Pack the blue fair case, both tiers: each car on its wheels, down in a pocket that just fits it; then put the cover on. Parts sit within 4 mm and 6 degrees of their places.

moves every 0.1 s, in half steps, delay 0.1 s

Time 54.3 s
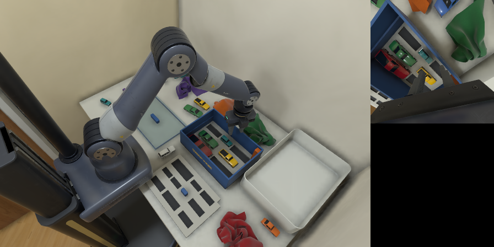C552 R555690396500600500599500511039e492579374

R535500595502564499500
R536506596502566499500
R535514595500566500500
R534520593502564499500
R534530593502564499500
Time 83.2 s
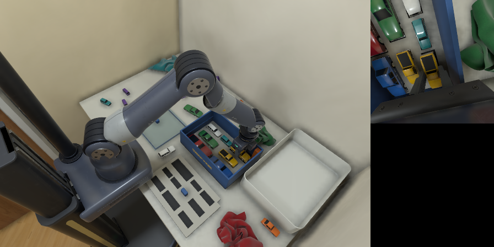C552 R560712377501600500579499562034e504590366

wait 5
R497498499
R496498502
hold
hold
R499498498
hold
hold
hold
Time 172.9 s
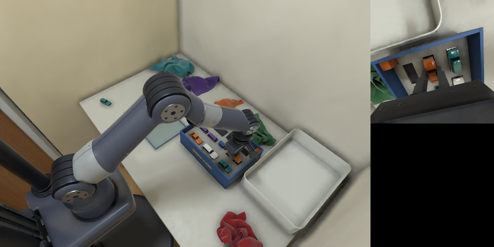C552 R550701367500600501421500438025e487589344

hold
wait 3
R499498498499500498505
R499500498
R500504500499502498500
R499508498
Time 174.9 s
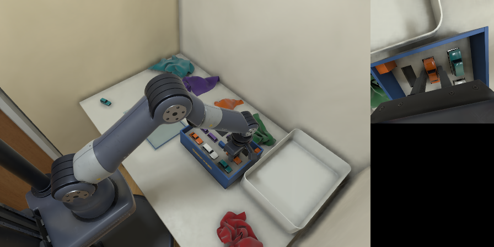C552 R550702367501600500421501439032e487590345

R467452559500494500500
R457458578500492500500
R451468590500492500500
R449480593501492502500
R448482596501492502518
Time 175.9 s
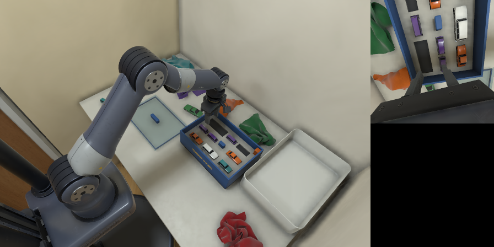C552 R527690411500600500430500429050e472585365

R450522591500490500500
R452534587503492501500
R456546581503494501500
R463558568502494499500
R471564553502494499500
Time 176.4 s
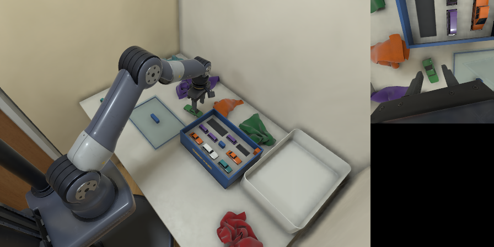C552 R513698437500600500435500424050e467595380

R482554531
R492536511
R498516501
hold
hold
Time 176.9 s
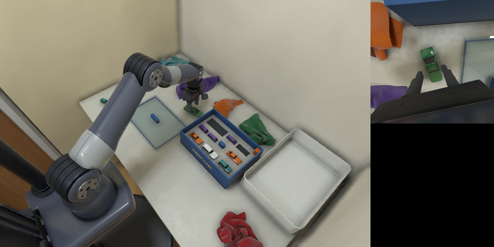C552 R509710445500600501437501422050e467605387

hold
hold
hold
R502498495
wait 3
R500508496500498500500
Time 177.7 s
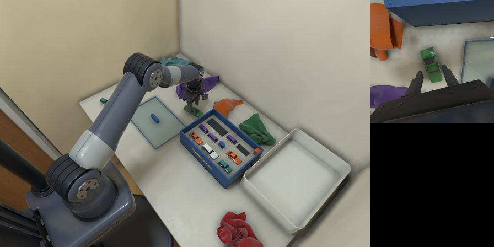C552 R509710444500600501437501422050e467605386

R502518495
R502524495
R501524497
R499520498
R499512498
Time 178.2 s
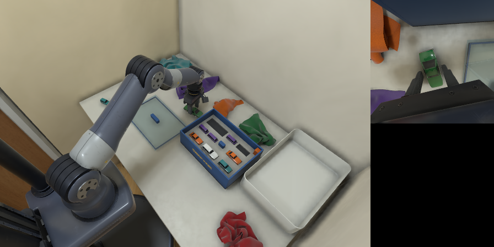C552 R510715444500600501438501422050e468608387

hold
hold
R499498498500500500460
R499498498500500500460
R501498497500500500460
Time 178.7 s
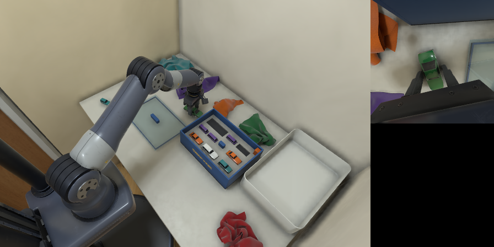C552 R510717444500600501438501422040e469609388

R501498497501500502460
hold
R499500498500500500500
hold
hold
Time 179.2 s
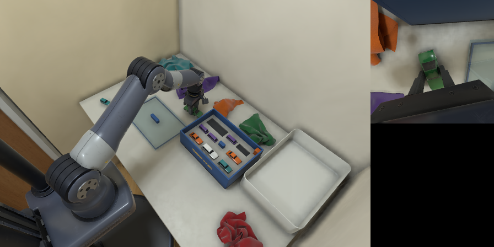C552 R510717444500600500438500422039e469609388

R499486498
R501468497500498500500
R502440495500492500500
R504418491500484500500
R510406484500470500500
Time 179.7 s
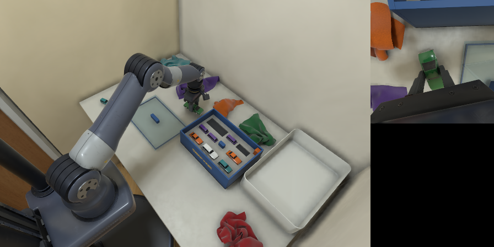C552 R510705443500600501443501418040e467602385

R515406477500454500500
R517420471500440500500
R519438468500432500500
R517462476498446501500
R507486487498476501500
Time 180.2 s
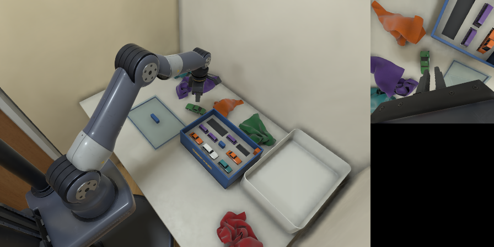C552 R515687437500600501488501401011e466592378

hold
hold
R498510501500504500540
R497526508500510500540
R492546524500526500540
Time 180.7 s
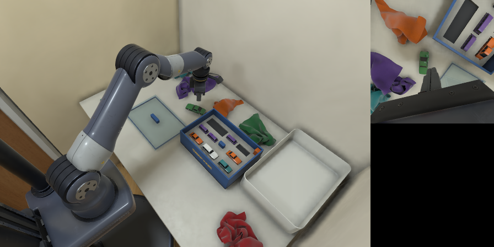C552 R515688437500600500491500400005e466592378

R488564538502540499540
R489576539502540499500
R492576529502532499500
R495558516502518499500
R496532506500506500500
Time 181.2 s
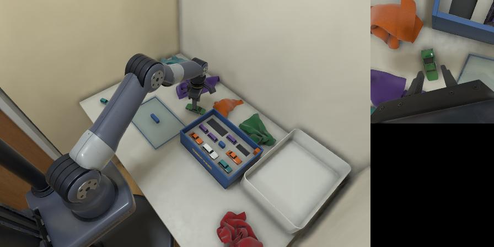C552 R513708446500600501461501408049e469607387

R500514500
hold
hold
hold
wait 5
R498504501502506499500
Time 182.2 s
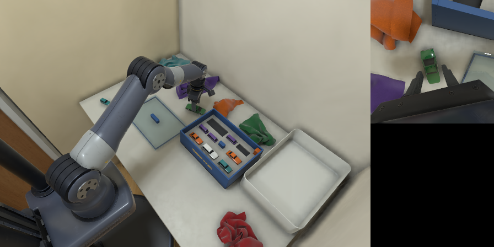C552 R513710446500600500460500408049e469609387

R499512503502510499500
R499520503500510500500
R501524502500508500500
R500524500
R499516498
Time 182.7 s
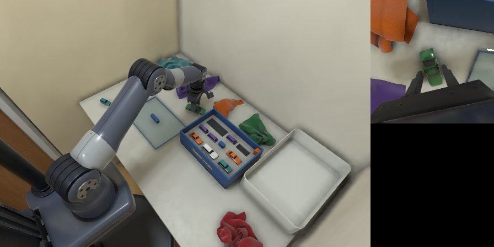C552 R513715447500600501454501411049e470612389

hold
hold
R499498498502500499460
R499500498500500500460
R501498497500500500460
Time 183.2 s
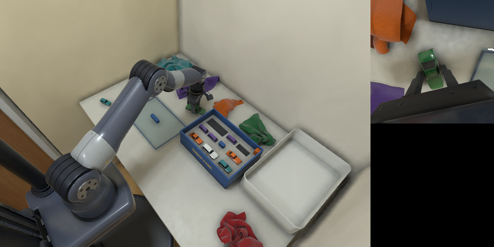C552 R512717447500600501454501411040e470613389

R501500497500500500490
R501500497500500500490
R499500498500500500490
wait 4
R499486498
R499468498
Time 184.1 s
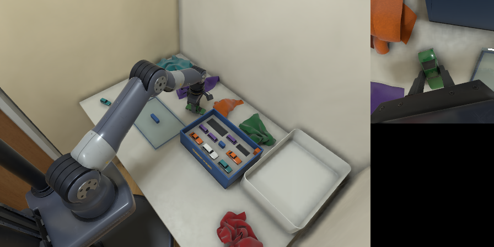C552 R513717447500600501454501411039e470613389

R500438496500496500500
R504414491500488500500
R511402481500470500500
R515408472500450500500
R519422466500436500500
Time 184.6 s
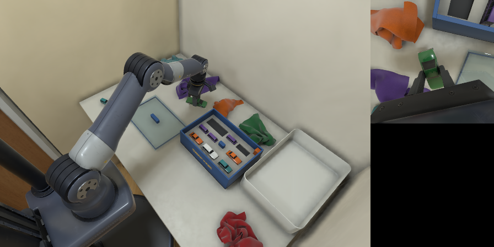C552 R514697445501600501470501405039e467599383

R520444461500430500500
R522458460500426500500
R520468461498426501500
R521476462498428501500
R523482461499426498500
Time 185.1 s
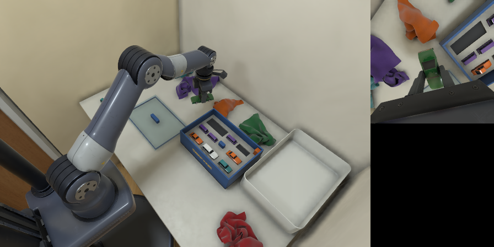C552 R520684435500600501537501407039e469592375

R522486460499426498500
R520488461500426500500
R522490460500426500500
R520494461500426500500
R521498462500426500500
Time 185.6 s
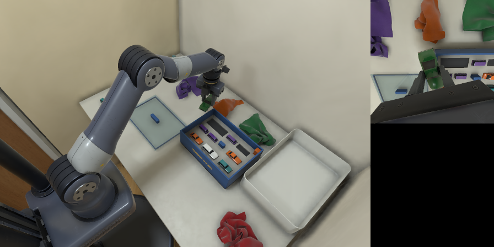C552 R526681425500600501585500447039e470588370

R521502462500426500500
R522506460499428498500
R520512461499426498500
R520524461500424500500
R521538462500428500500
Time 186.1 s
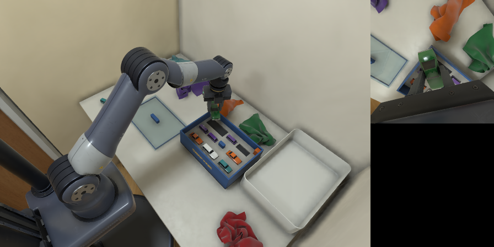C552 R532683415500600501599500515039e473587366

R519556466500440500500
R512566476500454500500
R506556486499474498500
R501536493499488498500
R499516498
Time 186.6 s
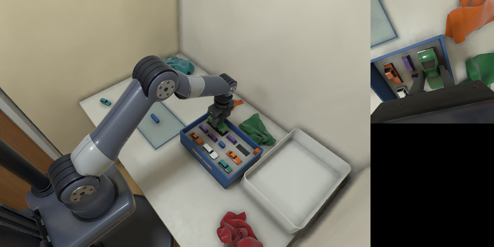C552 R536698408500600500580500560039e479593365

hold
hold
hold
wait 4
R498498496503500501505
R498500496
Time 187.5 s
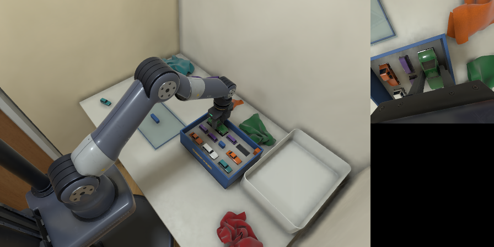C552 R536700408500600500579500562039e480594366

R498504496
R499508498
R499510498
R499510498
hold
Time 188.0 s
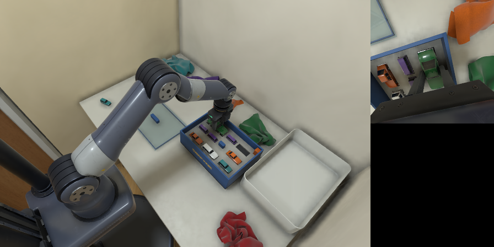C552 R536702407500600501579499562039e480595365

R499502498500500500510
R499500498500500500506
hold
hold
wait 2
R499486498
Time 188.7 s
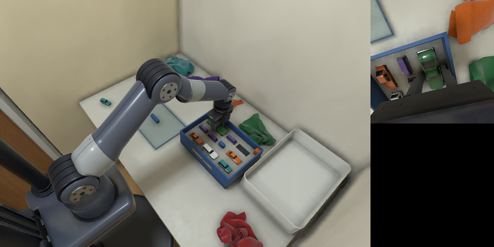C552 R536703407500600501579500562045e481596366

R497472499
R491462500
R480460506500498500500
R454464516500496500500
R428472526500496500500
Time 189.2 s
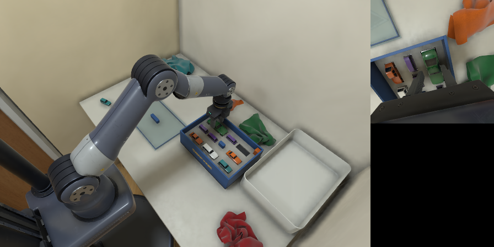C552 R533695409500600501578499562045e476589365

R411478532500494500500
R406482532500492500490
R403486534500492500500
R401488535500494500500
R401490535501494502500
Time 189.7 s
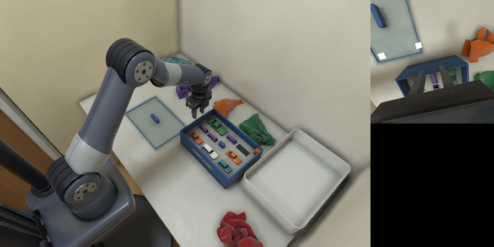C552 R508690418501600501574499567035e461579368

R403492534501492502500
R403492534500492500500
R401494535500494500500
R404494536501494502500
R403496534501492502500
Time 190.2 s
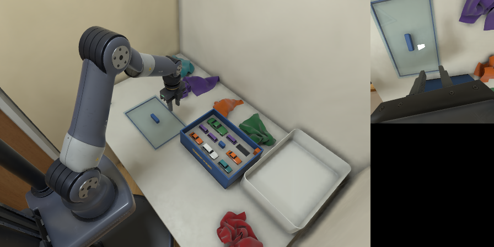C552 R481688428501600501570499572035e447575372

R401496535500492500500
R401498535500492500500
R403500534501492502500
R403500534501494502500
R402502536500494500500
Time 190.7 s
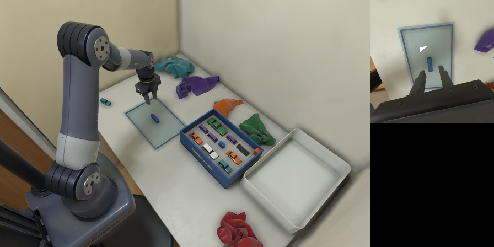C552 R456688437500600501565499576035e436574376

R402502536500492500500
R405504535501492502500
R405508533501494502500
R403510534500494500500
R402512536500492500500
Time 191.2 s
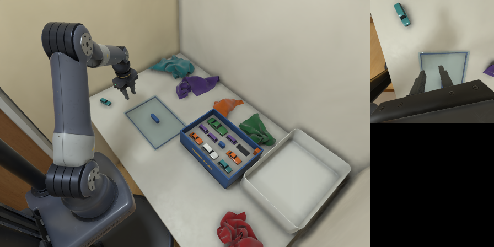C552 R429690448500600500560499580035e423577382

R405518535501492502500
R407524534501494502500
R409534533501494502500
R413544531500494500500
R431556524500494500500
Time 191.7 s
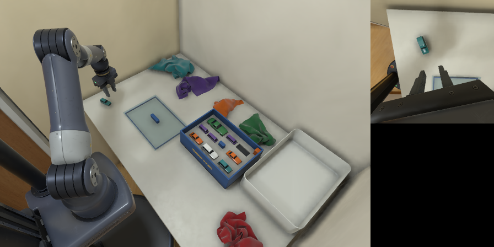C552 R402696458500600500554500584035e410586391

R448564517
R471552510503498501500
R490534503
R499514498
R501504497
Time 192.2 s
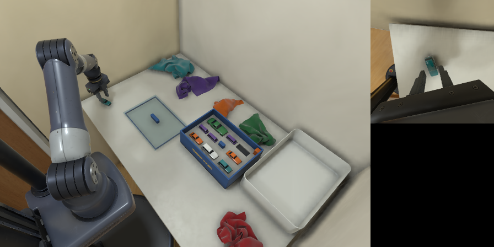C552 R390710462501600500551499586035e403598398

hold
hold
hold
R501510497498498501500
R499522498
R499526498501498502500
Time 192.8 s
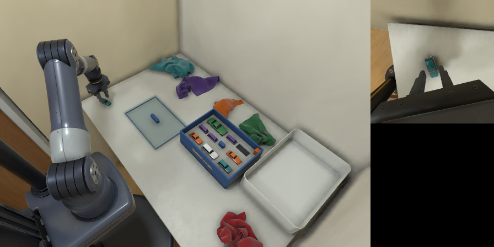C552 R390712462500600500551500586035e403599398

R501522497501498502500
R501514497
hold
hold
R501498497500500500465
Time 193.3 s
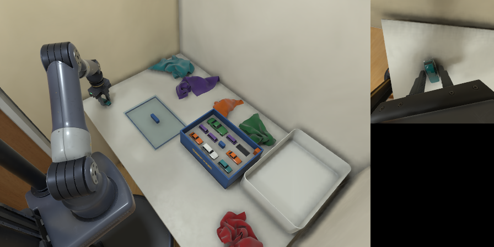C552 R389717462499600500550500587035e403602400

hold
hold
hold
hold
hold
R501484497
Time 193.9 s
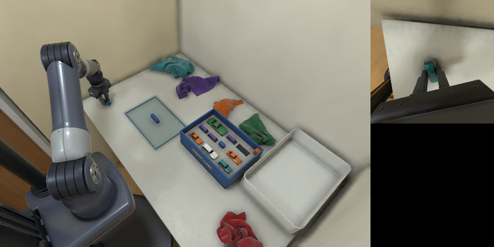C552 R390717462499600500550500587025e403602400

R504466495
R520442490
R536424482500502500500
R553422471500504500500
R570428462500504500500
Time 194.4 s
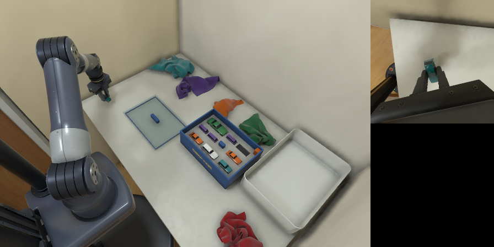C552 R395704459499600500551500586025e408589393

R581442456499506498500
R586456454499506498500
R591468454498506501500
R596474451498506501500
R595482449499506498500
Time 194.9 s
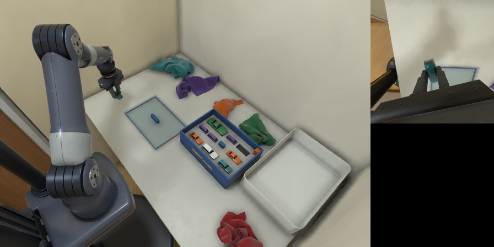C552 R416691449499600500555500584025e418578384

R597486448501506497500
R595490449500506500500
R598492450500506500500
R598494450499506498500
R595496449499506498500
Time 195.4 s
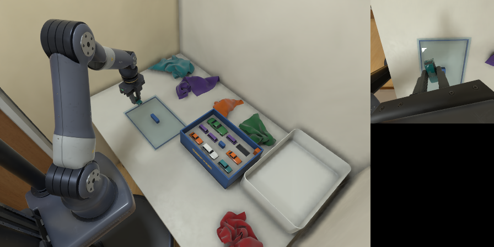C552 R443688435499600501560500580025e430571374

R594498450499506498500
R597498448500508500500
R597500448500508500500
R598500450499506498500
R596502451499506498500
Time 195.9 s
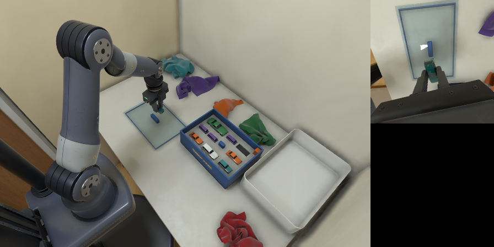C552 R473688420499600500565500576025e445570366

R595504449500506500500
R595504449502506499500
R596502451501506497500
R598502450499506498500
R597504448499506498500
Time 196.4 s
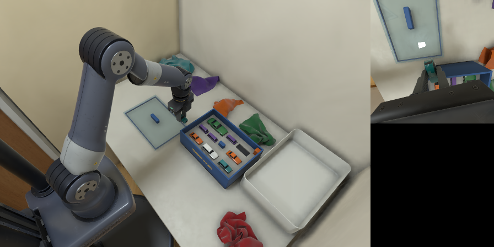C552 R500689407500600501569500572025e459573361

R595504449499506498500
R595504449500508500500
R594504452500508500500
R596504451501506497500
R594506450501506497500
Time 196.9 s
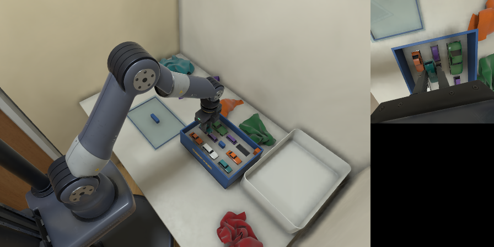C552 R524690395500600500574500568025e470579356

R594506450500506500500
R594510452500506500500
R593514453499506498500
R583522456499506498500
R565528465
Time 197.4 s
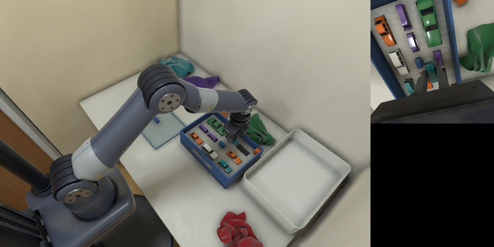C552 R553694380500600500578500563025e488593350

R541530479501502497500
R520528490
R505516497
hold
R497498499
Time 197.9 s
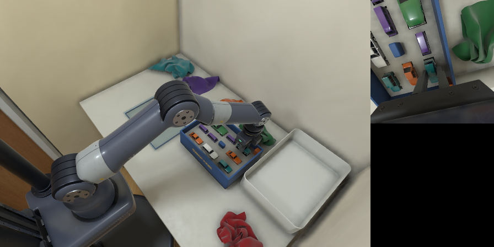C552 R561700376501600501579499562025e492600349

hold
hold
hold
hold
hold
R497498499
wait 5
R498500501501502502505
R498502501499502503500
R499506498
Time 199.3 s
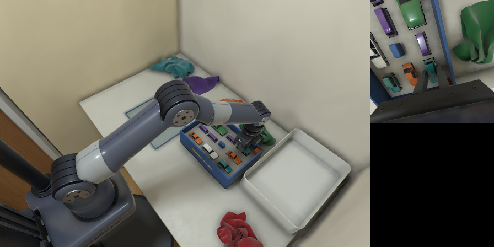C552 R561701376500600501579500561025e492600349

R499510498
R499510498
R499508498
R497504499
R497502499500500500510
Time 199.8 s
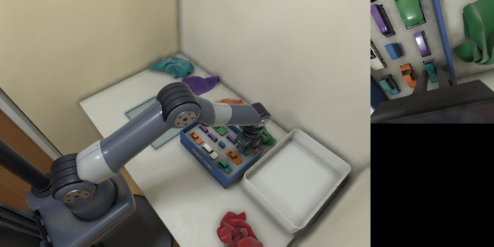C552 R561703376500600500579500561025e493602349

R497502499500500500506
hold
hold
hold
hold
R499484498
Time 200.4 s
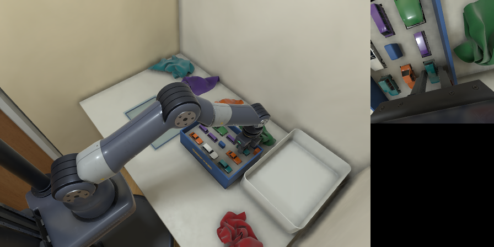C552 R561704376500600500579500561031e493602349

R497470499
R493464504
R484468508
R459474521
R432478534
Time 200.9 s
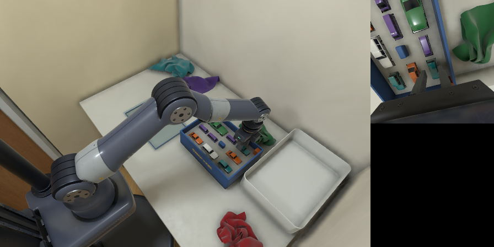C552 R557696379500600500579500561031e489595350

R414482544
R407486547
R404488549
R404490549
R404492549
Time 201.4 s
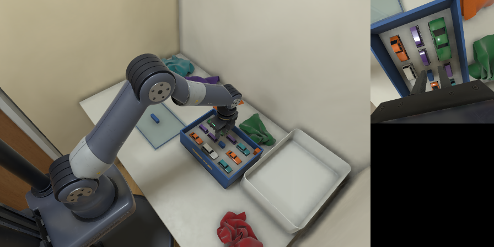C552 R532692392500600500579500561031e475582356

R405494551500500500506
R406496550
R406498548
R406498548
R404500549
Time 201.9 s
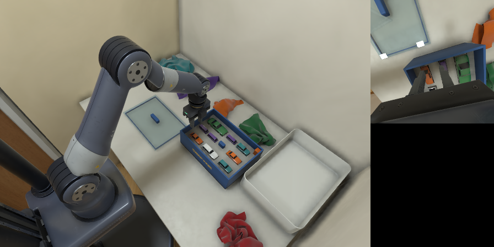C552 R508692405500600500579500561037e464576361

R406504548
R406508548
R406510548
R407514547
R410522548
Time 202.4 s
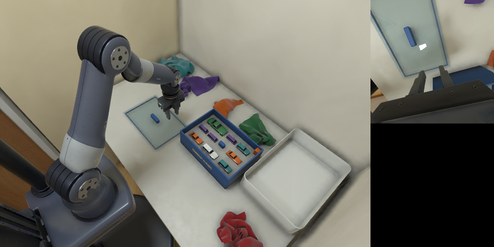C552 R481694419500600500579500561037e451574369

R413532544
R425546538503498501500
R441556530
R466548517
R486532507
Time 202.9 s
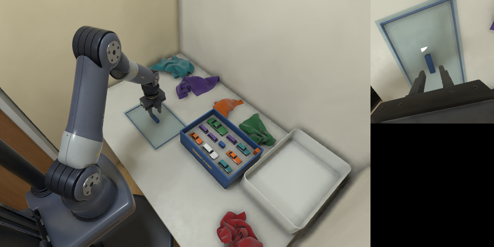C552 R461706430500600500579500562037e443580380

R496516500
R498504496500500500500
hold
R501498497
hold
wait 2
